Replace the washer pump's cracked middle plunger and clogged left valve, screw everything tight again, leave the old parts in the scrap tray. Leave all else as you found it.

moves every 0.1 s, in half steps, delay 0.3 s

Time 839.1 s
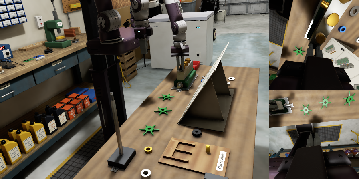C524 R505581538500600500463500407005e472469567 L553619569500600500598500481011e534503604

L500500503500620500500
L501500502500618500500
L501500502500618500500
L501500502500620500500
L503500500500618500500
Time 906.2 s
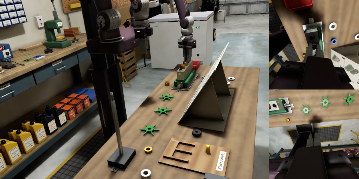C524 R505581538500600500463500407005e472469567 L569618603500600500568500427015e547498622

L509460542500524500500
L517470574500538500500
L522482603500548500500
L526494621500554500500
L528504629503558500500
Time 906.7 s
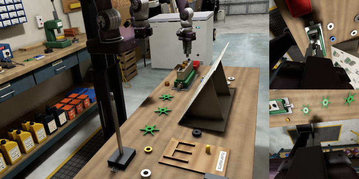C524 R505581538500600500463500407005e472469567 L571607608500600500558500419015e544489628

L528514622503560500500
L520544594502558499500
L513574564503552497500
L507578533504542499500
L502564512502532499500
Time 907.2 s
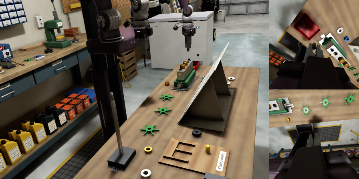C524 R505581539500600500463500407005e472469567 L578608639500600499511499401015e549486646

L498542504502522499500
L497522503502512499500
L497510500
hold
hold
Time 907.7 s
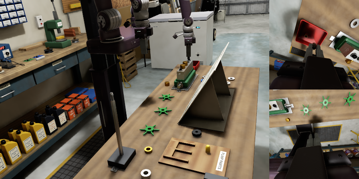C524 R505581539500600500463500407005e472469567 L579624645499600500480500402015e560499649

L498498501
hold
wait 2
L498520501
L497542500
L497550500
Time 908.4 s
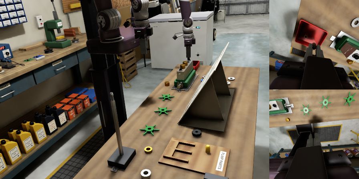C524 R505581539500600500463500407005e472469567 L579625645500600500479500402015e561500649

L500546500
L500544500
L498538501
L498526501
L498514501
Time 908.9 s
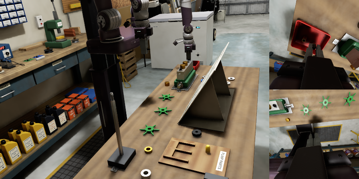C524 R505581539500600500463500407005e472469568 L579636645499600500479500402015e565509648

hold
L497500500
hold
hold
L498500501500500500511
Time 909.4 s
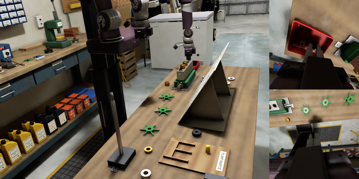C524 R505581539500600500463500407005e472469567 L579642645500600500479500402015e567515648

hold
L498496501
L497480500
L497462500
L496450501501504507500
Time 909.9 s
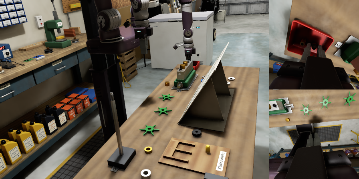C524 R505581539500600500463500407005e472469567 L579642645500600500479500402026e567515648

L496438501502508512508
L496418498502512512500
L498400491502516509500
L510404461499520498500
L520422427494520487500
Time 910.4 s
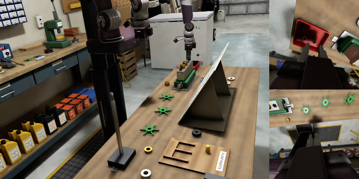C524 R505581539500600500463500407005e472469567 L579630645495600501475500403034e564506648

L530450398492520484500
L536474383492522484500
L538486376490522485500
L537488377490520488500
L535486381490520488500
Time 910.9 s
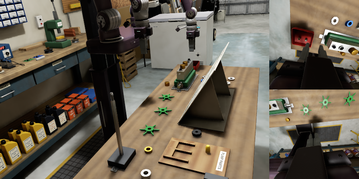C524 R505581539500600500463500407005e472469567 L584610628503600498458500409034e553491643

L531488392493520488500
L524490413494516489500
L516492435494510492500
L510494458495506494500
L507496477496504495500
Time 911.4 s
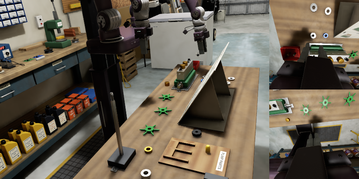C524 R505581538500600500463500407005e472469568 L593607598513599491442500418034e551494629

hold
hold
hold
B500498500
B500494500
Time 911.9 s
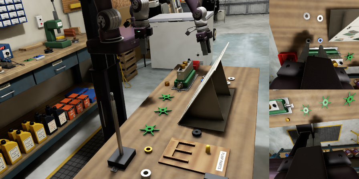C524 R505581538500600500463500407005e472469568 L596606590516598488439500421034e551496624

B500487500
B500480500
B500473500
B500467500
B500460500
B500454500
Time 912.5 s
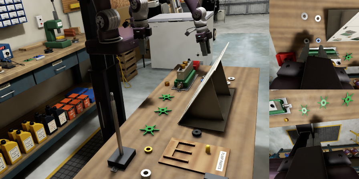C524 R503581535500600499463499407005e470469563 L594607586516598487439500421034e549496620

B500449500
B500444500
B500440500
B500436500
B500432500
